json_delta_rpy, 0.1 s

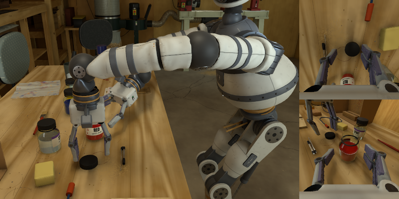R 535 192 805, 62 67 -40, 76 -64 10, 84. L 545 364 797, 1 0 -100, 99 11 1, 69. Camera 435 974 1209, -7 -91 -40, -100 8 0

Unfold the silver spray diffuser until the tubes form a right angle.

{"right": {"position": {"x": -9.6, "y": -4.8, "z": 12.3}, "rotation": {"roll": -5.0, "pitch": -8.0, "yaw": 2.4}, "grip": 0.67}, "left": {"position": {"x": -17.6, "y": 5.0, "z": 3.1}, "rotation": {"roll": -0.4, "pitch": 0.0, "yaw": -1.4}, "grip": 0.38}}
